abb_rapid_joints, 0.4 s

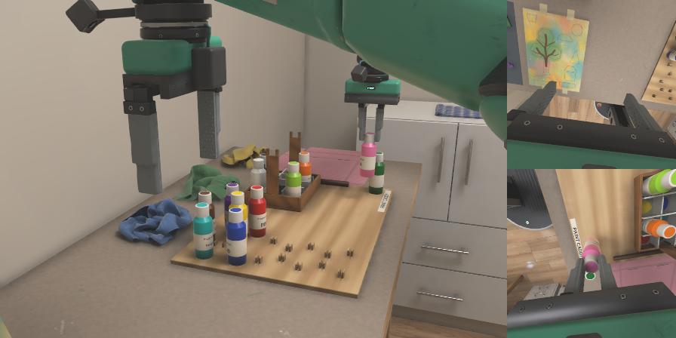R joints 129 59 -105 126 -64 94 -26, 422 -258 984, 0 0 -100, 100 1 0, 22. L joints 152 57 -130 96 121 -102 31, 509 407 1100, 0 0 -100, 0 -100 0, 110. Torso joints 464. Base. Camera 264 827 1242, 35 -89 -30, -93 -37 -1
T_ROB_R: MoveAbsJ [128.8,59.3,-105.1,125.8,-63.7,93.9,-25.8], vmax, fine, tool0;
T_ROB_R: g_MoveTo 21.9;
T_ROB_L: MoveAbsJ [151.8,57.3,-129.7,96.2,121.0,-102.4,31.2], vmax, fine, tool0;
T_ROB_L: g_MoveTo 110.0;
Set_torso [464.1];
Set_base [0.0,0.0,0.0];

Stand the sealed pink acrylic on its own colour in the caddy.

T_ROB_R: MoveAbsJ [129.3,52.5,-103.1,108.3,-62.0,100.2,-34.9], vmax, fine, tool0;
T_ROB_R: g_MoveTo 14.4;
T_ROB_L: MoveAbsJ [151.7,57.3,-129.7,96.3,121.0,-102.3,31.2], vmax, fine, tool0;
Set_base [0.1,0.2,0.0];
